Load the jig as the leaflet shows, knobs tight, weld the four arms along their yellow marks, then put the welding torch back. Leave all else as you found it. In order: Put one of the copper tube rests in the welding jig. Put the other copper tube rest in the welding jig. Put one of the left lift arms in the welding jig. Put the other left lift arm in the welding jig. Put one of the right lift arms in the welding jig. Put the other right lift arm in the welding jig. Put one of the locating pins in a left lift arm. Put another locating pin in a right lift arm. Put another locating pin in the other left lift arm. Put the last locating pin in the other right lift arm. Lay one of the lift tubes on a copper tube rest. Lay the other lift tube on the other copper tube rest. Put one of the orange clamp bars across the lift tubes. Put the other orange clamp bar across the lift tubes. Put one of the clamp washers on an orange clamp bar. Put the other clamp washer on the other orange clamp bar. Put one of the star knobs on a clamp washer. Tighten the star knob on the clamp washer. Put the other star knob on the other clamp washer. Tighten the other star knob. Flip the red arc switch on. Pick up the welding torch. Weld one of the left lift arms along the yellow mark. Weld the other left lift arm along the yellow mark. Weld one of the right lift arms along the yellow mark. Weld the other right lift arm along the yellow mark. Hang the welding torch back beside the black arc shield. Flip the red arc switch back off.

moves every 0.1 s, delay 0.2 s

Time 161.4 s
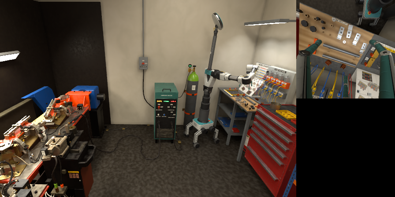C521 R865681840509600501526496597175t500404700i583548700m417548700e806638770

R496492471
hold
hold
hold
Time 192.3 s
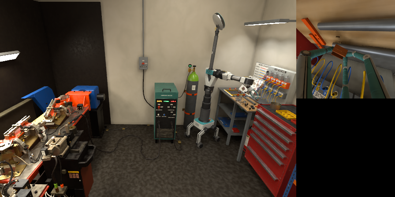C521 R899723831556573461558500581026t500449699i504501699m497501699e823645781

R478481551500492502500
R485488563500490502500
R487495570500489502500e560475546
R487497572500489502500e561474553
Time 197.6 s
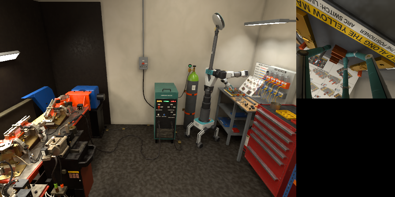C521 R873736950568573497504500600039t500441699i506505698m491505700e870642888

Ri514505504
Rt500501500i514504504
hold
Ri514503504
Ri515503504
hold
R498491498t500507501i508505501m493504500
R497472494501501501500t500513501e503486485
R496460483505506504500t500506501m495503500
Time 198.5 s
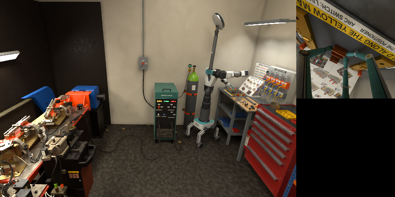C521 R873736950568573498504500600038t500445699i508505699m490506700e870642888

R495461467513515508500t500502500i493496498m506496498
R494473450518523513500t500508498i484490493m516491493
R493485439521528516500t500518497i476486489m524486489
R493492435521531517500t500519497i481489491m519489491
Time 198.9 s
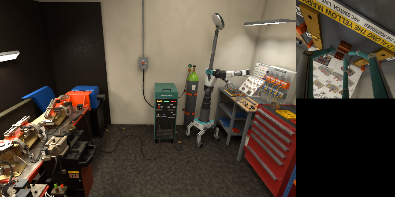C521 R871726944564577497513493599035t500454699i511506699m489506698e872637874

R492496433520532517500t500498502i512509505m488509505
R491497434519533517500t500497503
R491498434517534517500t500503502
R491498434515535518500t500512500i504503501
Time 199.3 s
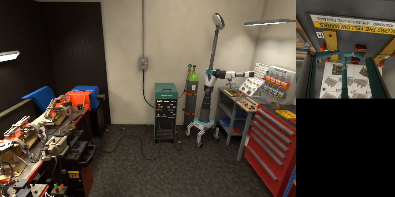C521 R869724923548588498547476585021t500467699i508503697m491503697e870639843

R491498433513536518500t500512500
R491498433511536518500t500505498i492496497m509496497
R492498433510537518500t500511496i481490493m519490493
R492498434508537518500t500501500i500501500m500500501
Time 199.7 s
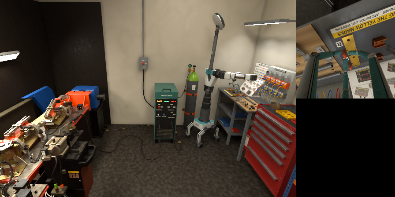C521 R865725901529596499579476556025t500479699i515509700m484509699e857642813

R492498434506538518500t500507499i498499499m502498499
R491499434504533516500t500497502i510506503m490506503
R490500433502525512500
R491499444500516508500t500496502
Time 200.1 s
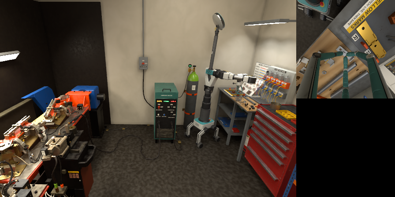C521 R861725880509600500598491517008t500486697i508505697m493504697e838643791

R493499464
hold
hold
hold
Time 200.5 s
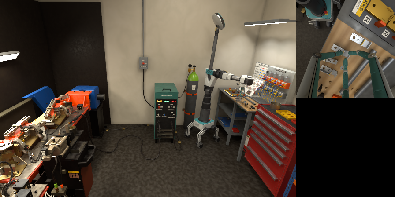C521 R858725863500600500600500499023t500482699i515509699m484509699e825643782

hold
R499512500
R499525500
R498531499
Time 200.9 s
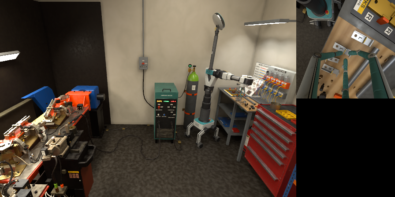C521 R858725863500600500600500499023t500482699i515509699m484509699e825643782

R498527500
R498516500
hold
hold
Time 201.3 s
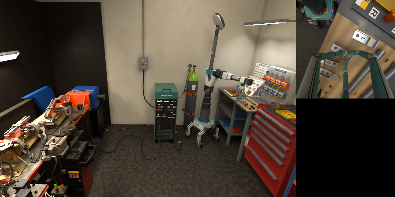C521 R858735862500600499600500499023t500482699i515509699m484509699e826644782

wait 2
Rt500505500i496498500m504498500
hold
Rt500505500i496498500m504498500
Rt500505500i496498500m504498500
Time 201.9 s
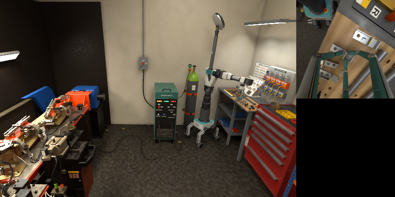C521 R858735862500600500600500499018t500485699i513508699m486508699e826644782

Rt500505500i496498500
Rt500505500i496498500m504498500
Rt500499500i496498500m504498500
Ri496497500m504497500
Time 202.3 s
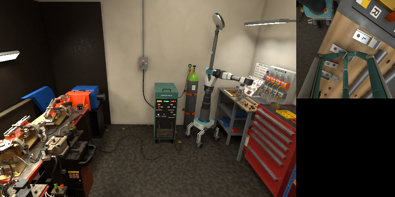C521 R858735862500600500600500499007t500490700i509505699m491506699e826644782

Rt500499500i496497500m499500500
Rt500501500i500499500m500499500
Rt500508497i493495496m508495496
Rt500514495i485491493m516490493
